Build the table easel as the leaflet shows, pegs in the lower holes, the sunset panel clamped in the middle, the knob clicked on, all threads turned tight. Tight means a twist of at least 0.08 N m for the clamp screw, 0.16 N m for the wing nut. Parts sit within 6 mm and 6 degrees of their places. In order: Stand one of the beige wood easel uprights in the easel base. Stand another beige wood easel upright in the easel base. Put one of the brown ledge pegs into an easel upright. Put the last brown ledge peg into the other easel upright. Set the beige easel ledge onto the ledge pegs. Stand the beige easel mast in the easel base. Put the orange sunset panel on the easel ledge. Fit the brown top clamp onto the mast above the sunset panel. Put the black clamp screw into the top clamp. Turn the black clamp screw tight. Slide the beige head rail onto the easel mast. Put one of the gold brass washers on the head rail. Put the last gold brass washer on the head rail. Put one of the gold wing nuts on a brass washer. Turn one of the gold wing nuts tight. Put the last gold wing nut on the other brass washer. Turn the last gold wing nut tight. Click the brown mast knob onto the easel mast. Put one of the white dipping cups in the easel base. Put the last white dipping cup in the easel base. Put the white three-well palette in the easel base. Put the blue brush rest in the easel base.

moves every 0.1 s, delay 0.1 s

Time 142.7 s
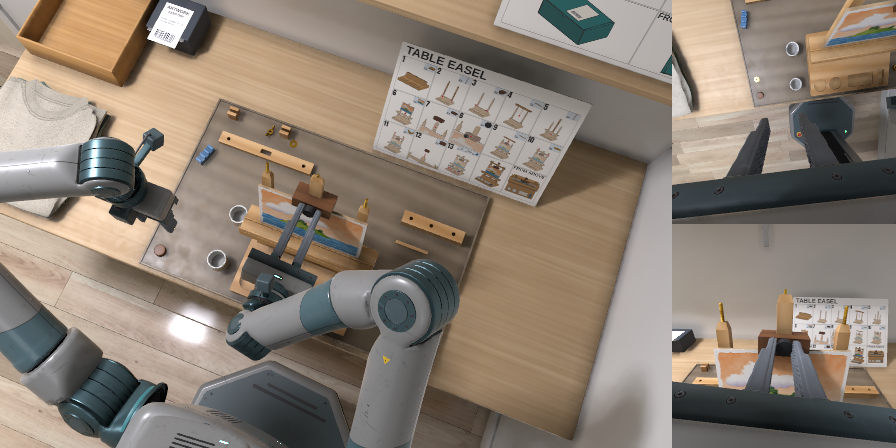C574 R488788338535523591591513462023e528717281 L419776328500600500593500463044e337725318

Re499500500
hold
hold
R501500498500500501500
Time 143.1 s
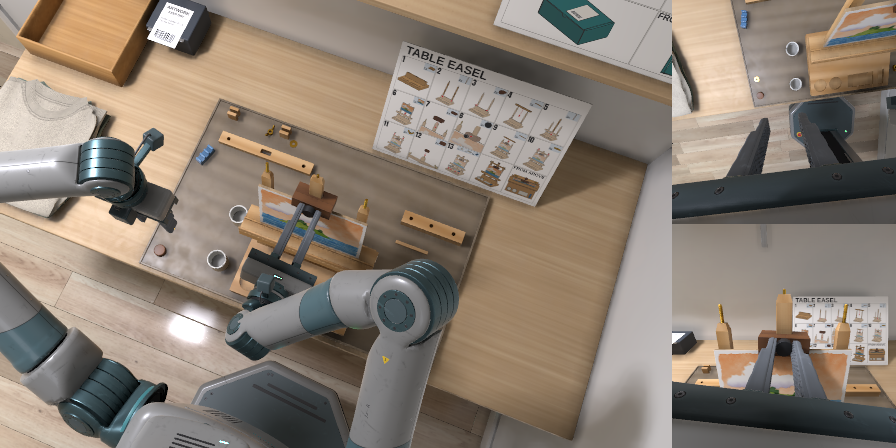C574 R488788338535523591591514461023e527717281 L419776328500600500593500463044e337725318

R501500498501500502500
R501500498501501504500
R500500498501501505500
R500500498501501506500
